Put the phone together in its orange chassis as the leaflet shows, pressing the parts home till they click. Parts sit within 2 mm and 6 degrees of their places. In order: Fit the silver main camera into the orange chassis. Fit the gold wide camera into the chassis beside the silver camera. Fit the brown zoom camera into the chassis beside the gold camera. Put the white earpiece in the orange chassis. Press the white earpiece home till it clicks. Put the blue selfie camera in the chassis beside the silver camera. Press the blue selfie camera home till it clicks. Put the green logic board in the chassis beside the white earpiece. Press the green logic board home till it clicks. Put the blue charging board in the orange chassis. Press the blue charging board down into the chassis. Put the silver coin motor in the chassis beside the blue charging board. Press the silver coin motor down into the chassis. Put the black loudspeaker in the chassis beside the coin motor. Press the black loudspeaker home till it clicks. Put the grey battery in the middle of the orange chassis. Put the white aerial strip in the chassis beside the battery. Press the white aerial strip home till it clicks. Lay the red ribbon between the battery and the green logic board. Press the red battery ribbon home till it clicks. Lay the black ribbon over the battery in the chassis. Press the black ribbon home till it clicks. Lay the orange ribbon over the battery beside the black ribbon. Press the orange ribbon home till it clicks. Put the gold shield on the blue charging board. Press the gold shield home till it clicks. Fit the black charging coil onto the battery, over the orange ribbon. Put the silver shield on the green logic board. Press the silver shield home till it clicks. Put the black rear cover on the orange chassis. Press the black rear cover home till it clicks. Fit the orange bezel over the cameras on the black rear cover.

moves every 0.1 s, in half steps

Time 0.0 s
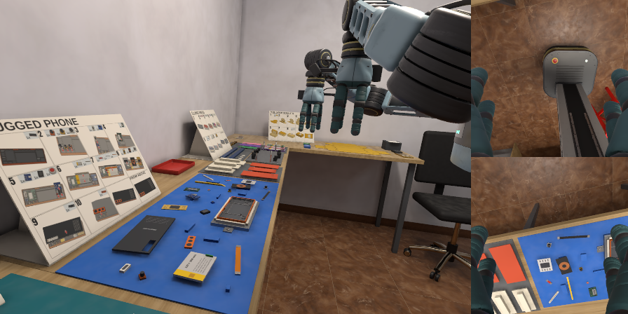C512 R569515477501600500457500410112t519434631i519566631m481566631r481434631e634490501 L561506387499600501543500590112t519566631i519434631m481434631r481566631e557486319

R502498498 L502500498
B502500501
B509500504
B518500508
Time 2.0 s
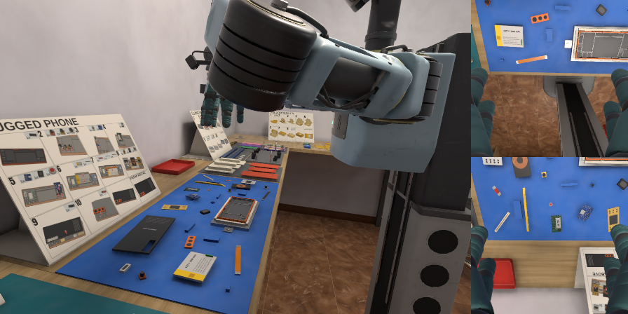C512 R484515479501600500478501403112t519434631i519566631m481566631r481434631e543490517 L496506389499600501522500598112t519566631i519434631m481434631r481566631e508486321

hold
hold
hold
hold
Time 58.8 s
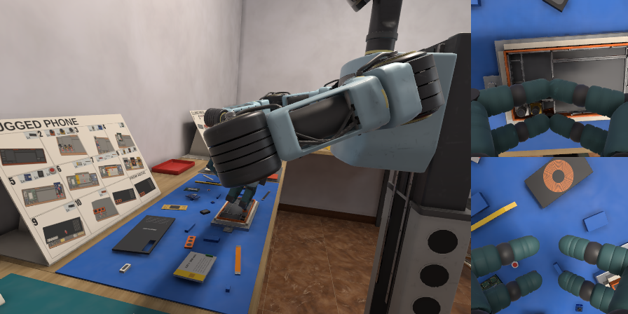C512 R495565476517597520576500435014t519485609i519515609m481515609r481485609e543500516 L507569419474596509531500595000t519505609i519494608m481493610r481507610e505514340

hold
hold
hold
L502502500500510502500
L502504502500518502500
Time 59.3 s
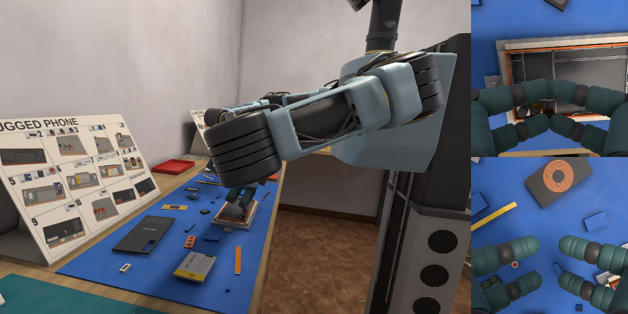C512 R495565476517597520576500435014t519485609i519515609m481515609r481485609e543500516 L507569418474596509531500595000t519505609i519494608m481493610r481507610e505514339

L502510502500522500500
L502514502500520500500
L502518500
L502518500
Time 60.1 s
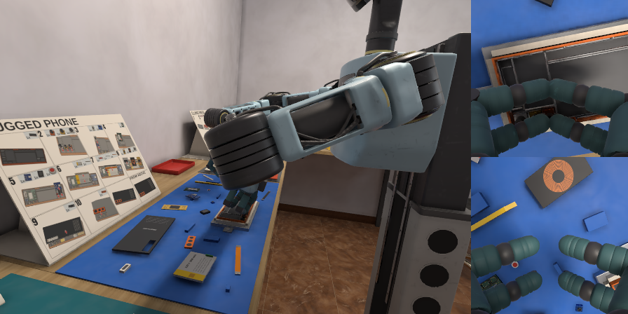C512 R495565476517597520576500435014t519485609i519515609m481515609r481485609e543500516 L507573419475596511542500591000t519505609i519494608m481493610r481507610e506515339

L502506498
L502512498
hold
hold
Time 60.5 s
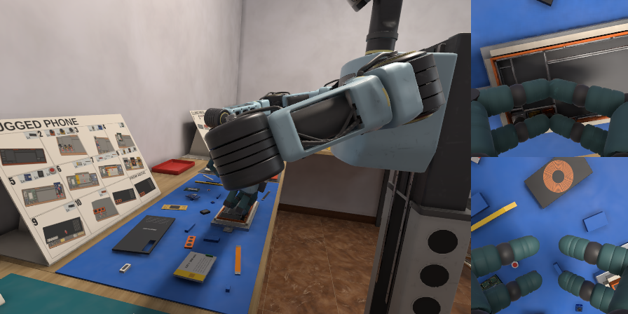C512 R495565476517597520576500435014t519485609i519515609m481515609r481485609e543500516 L507574419475596511542500591000t519505609i519494608m481493609r481507609e506515339

hold
L503502496m500507496
L505498497t500499499i500503498m500504498r500496497
L505496497t500504500i500497500m500498500r500501499
L502494498t500507501i500494501m500495501r500505500
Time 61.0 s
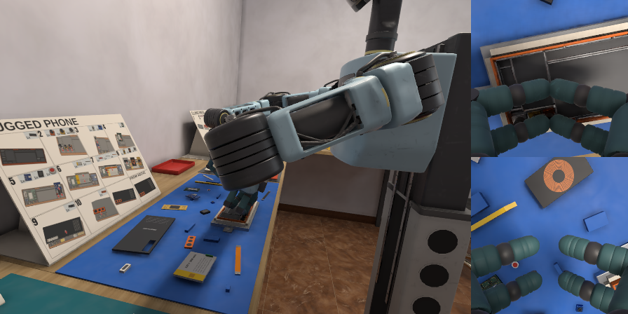C512 R495565476517597520576500435014t519485609i519515609m481515609r481485609e543500516 L507574419476596511542500591000t519507609i519494609m481493609r481508609e506515339

L502488498i500494500m500494500r500506500
L498482498t500505501i500494501m500494501r500506501
L485476485t500509500i500490500m500490500r500510500
L466474467500498500500r500508500
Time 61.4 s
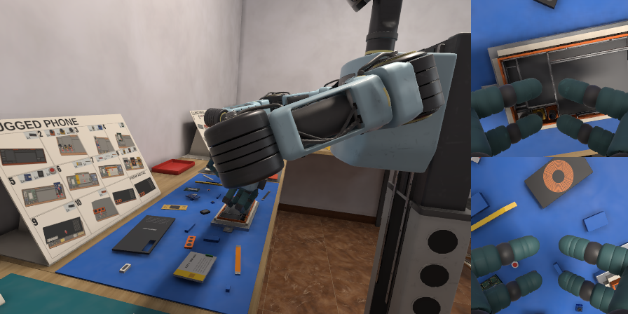C512 R495565476517597520576500435014t519485609i519515609m481515609r481485609e543500516 L506571418475596511542500591016t519516610i519484609m481484609r481516609e505514338

L442472442500494500500
L419474421500492500500
L404478404500492500500
L394482394500492500500
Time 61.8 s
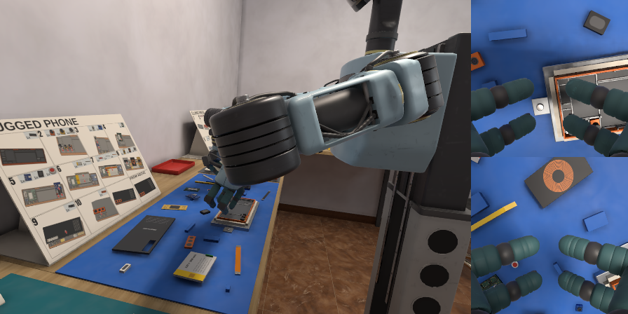C512 R495565476517597520576500435014t519485609i519515609m481515609r481485609e543500516 L494567406475596511539500592024t519520609i519480609m481480609r481520609e508509326

L389488389500490500500
L387492389500490502500
L387498389500490502500
L389502389500490502500
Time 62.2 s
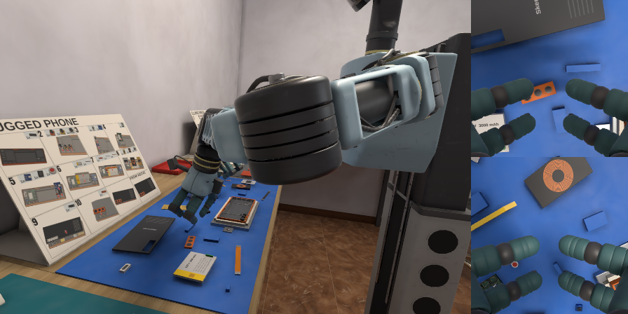C512 R495565476517597520576500435014t519485609i519515609m481515609r481485609e543500516 L476566388475596510534500594024t519520609i519480609m481480609r481520609e515504313

L387506389500490502500
L387510391500490502500e517480475
L392512396500490502500e511486484
L401514403500490502500
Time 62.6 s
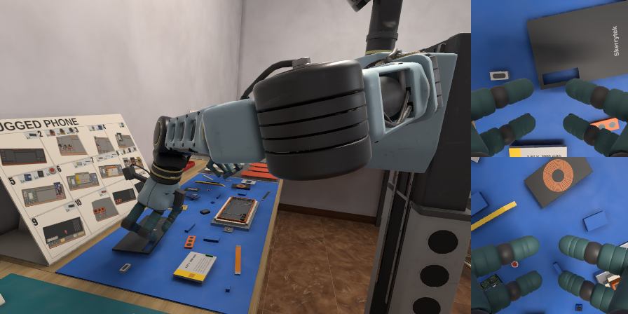C512 R495565476517597520576500435014t519485609i519515609m481515609r481485609e543500516 L459568371475596508529499596024t519520609i519480609m481480609r481520609e519501308

L418518419500492502500
L437522435498494502500
L461518458498496502500
L480510478
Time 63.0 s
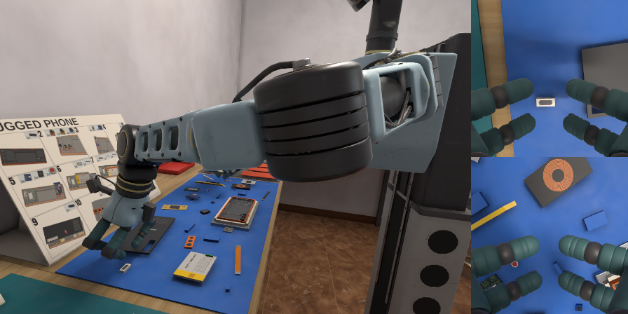C512 R495565476517597520576500435014t519485609i519515609m481515609r481485609e543500516 L450571362474596507526500596024t519520609i519480609m481480609r481520609e519501308

hold
hold
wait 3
L504498503
L503498505
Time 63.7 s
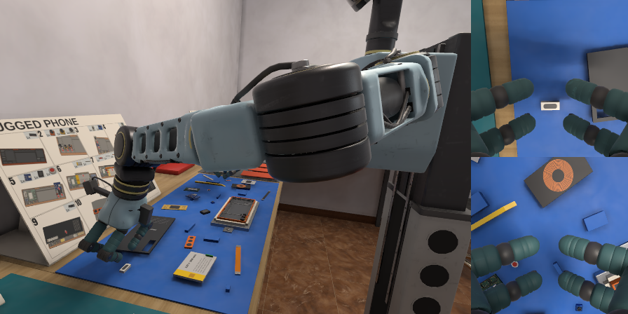C512 R495565476517596520576500435014t519485609i519515609m481515609r481485609e543500516 L448572361474596507526500597024t519520609i519480609m481480609r481520609e519502308

hold
hold
hold
hold
L500512500502496500500
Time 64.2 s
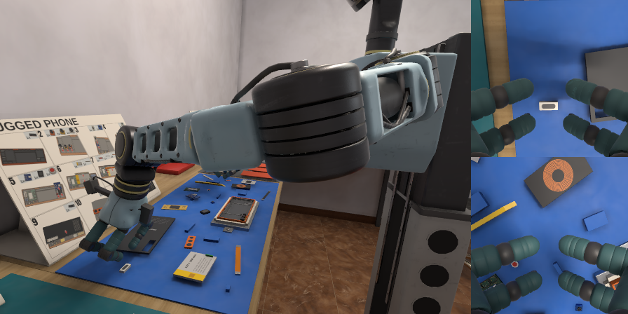C512 R495565476517596520576500435014t519485609i519515609m481515609r481485609e543500516 L448572361474596507526500597024t519520609i519480609m481480609r481520609e518502308

L498526500502494498500
L498536500502494498500
L500538498
L500530498
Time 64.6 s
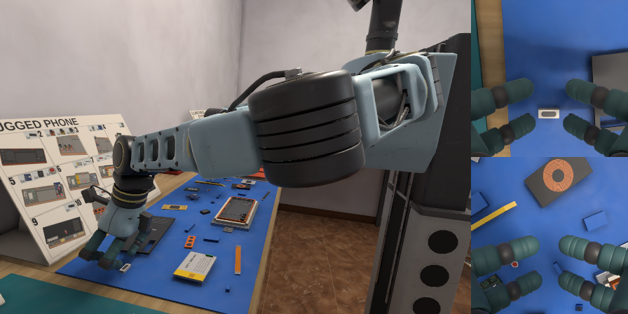C512 R495565476517596520576500435014t519485609i519515609m481515609r481485609e543500516 L448576361474596507523499597024t519520609i519480609m481480609r481520609e518503309

L500520500
hold
L502504500
hold
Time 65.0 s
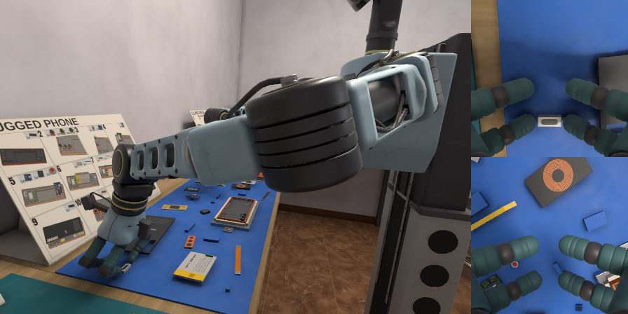C512 R495565476517596520576500435014t519485609i519515609m481515609r481485609e543500516 L448579361474596507523499597024t519520609i519480609m481480609r481520609e518504310

Lt500495500i500505500m500505500r500495500
hold
Lt500495500i500505500r500495500
Lt500495500i500505500m500505500r500495500
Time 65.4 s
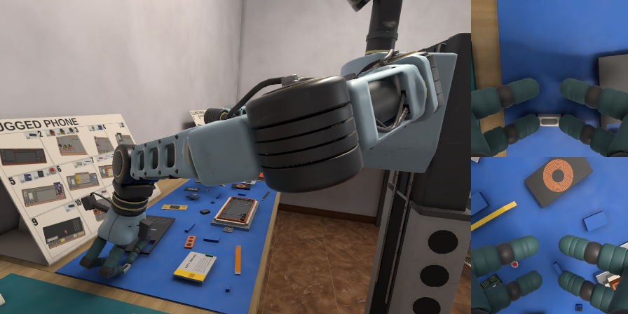C512 R495565476517596520576500435014t519485609i519515609m481515609r481485609e543500516 L448579361474596507523499597014t519515609i519485609m481484609r481516609e518504310

Lt500495500i500505500m500505500r500495500
Lt500495500i500505500m500499500r500501500
Lt500495500i500505500m500499500r500501500
Lt500495499i500505500
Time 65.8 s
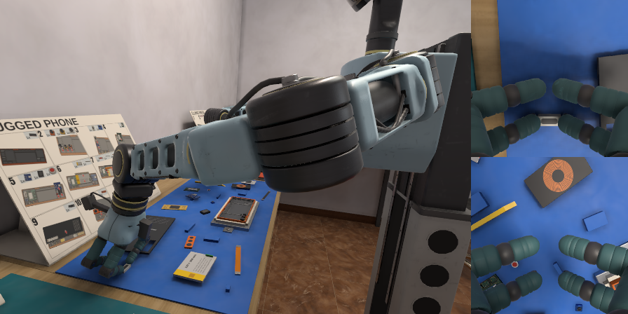C512 R495565476517596520576500435014t519485609i519515609m481515609r481485609e543500516 L448579361474596507523499597003t519509609i519490609m481484609r481516609e518504310

Lt500495500i500505500
Lt500496500i500505500
Lt500500499i500501499m500502499r500498499
Lt500499498i500503497m500505498r500495498
hold
L502492500t500497499m500505498r500495498
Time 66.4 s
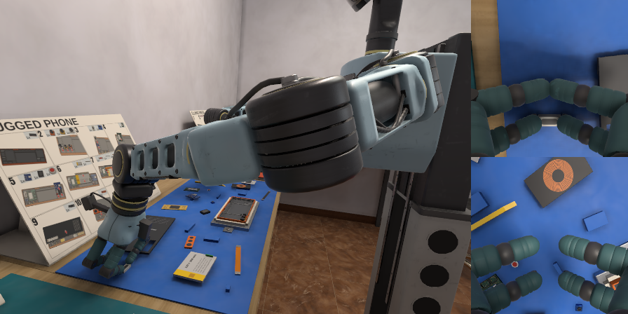C512 R495565476517596520576500435014t519485609i519515609m481515609r481485609e543500516 L448579361474596507523499597000t519506609i519493609m481485609r481515609e518504310

L502486500t500498499i500503498
L502478500t500498499m500504498r500496498
L502470500t500498498i500504497m500505497r500495497
L502464500500498500500t500497498i500505497r500494497
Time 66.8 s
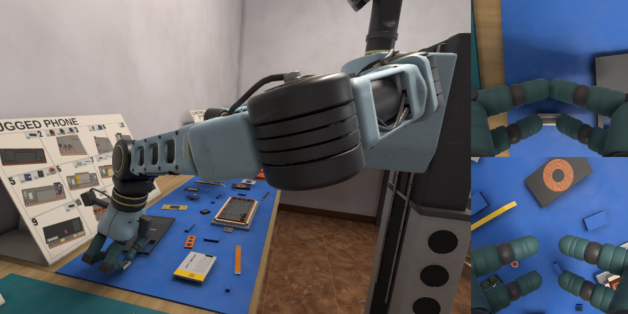C512 R495565476517596520576500435014t519485609i519515609m481515609r481485609e543500516 L448576361474596507523499597000t519506608i519493608m481486609r481514609e518504309

L502464500i500505496m500506496r500494496
L502474500t500497498
L502484500
hold
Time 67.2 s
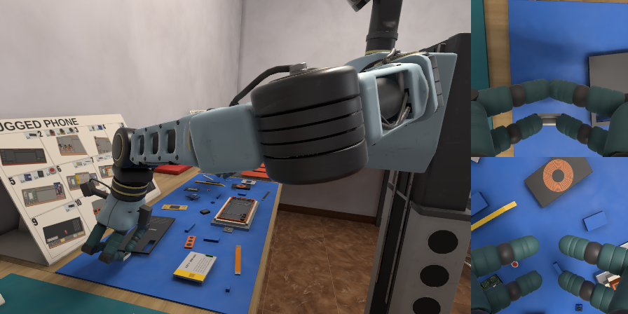C512 R495565476517596520576500435014t519485609i519515609m481515609r481485609e543500516 L448572361474596507522499598000t519505608i519494608m481486609r481514609e518502309

hold
hold
hold
L518490514500486502500
L535480531500468502500
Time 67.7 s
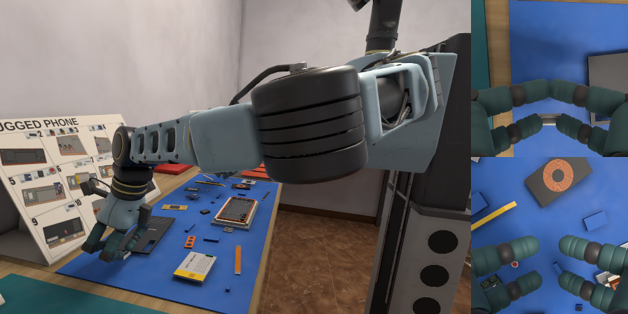C512 R495565476517596520576500435014t519485609i519515609m481515609r481485609e543500516 L448572361474596507521499598000t519505608i519494608m481486609r481514609e518502309

L562476557500446500500
L583476575500428500500
L601480591500414500500
L609484599500406500500
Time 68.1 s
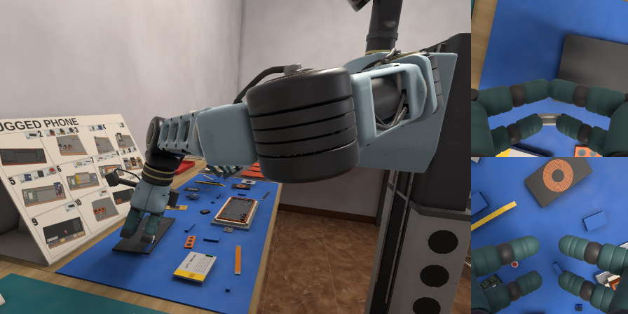C512 R495565476517596520576500435014t519485609i519515609m481515609r481485609e543500516 L459568371473596498488499599000t519505608i519494608m481486609r481514609e517503311

L615488602500400500500e453522572
L618494604498400500500
L618498604498398500500r500494496
L618504606498400498500
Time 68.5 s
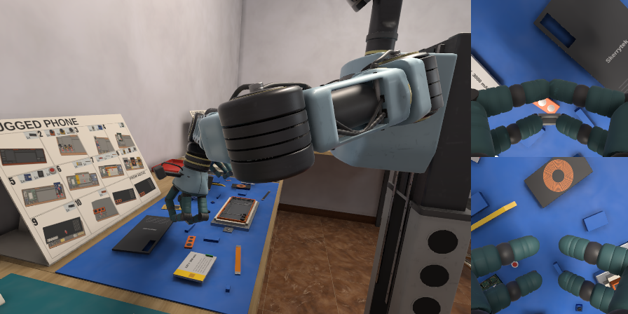C512 R495565476517596520576500435014t519485609i519515609m481515609r481485609e543500516 L476567387478596484439498579000t519505608i519494608m481486609r481514609e510507322

L611510599500404498500
L603514591500412498500e478538606
L589520576500424500500e483524590
L572522561498438500500e486508575
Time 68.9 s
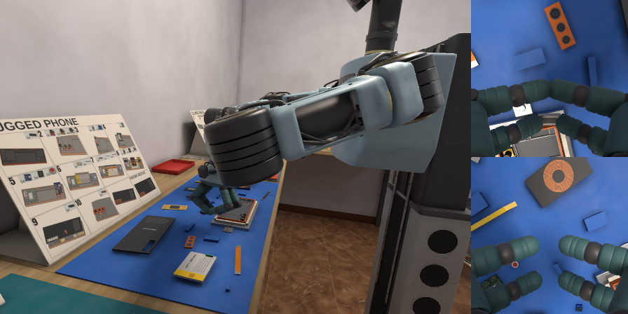C512 R495565476517597520576500435014t519485609i519515609m481515609r481485609e543500516 L492569402488596476409499541000t519505608i519494608m481486608r481514609e505513338

L547516540500460500500e491502549
L526508521500478498500
hold
hold
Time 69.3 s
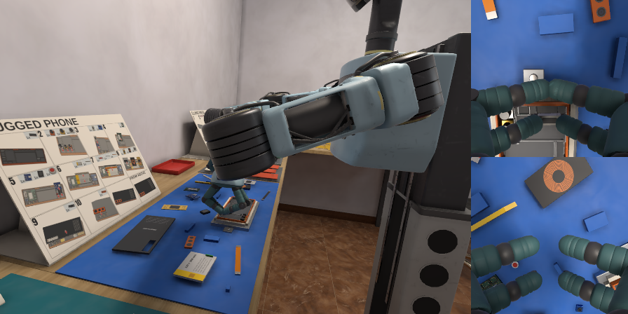C512 R495565476517597520576500435014t519485609i519515609m481515609r481485609e543500516 L498571407493596474403499524000t519505608i519494608m481486609r481514609e504513344

L502500498
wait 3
L500500498
L501500496
hold
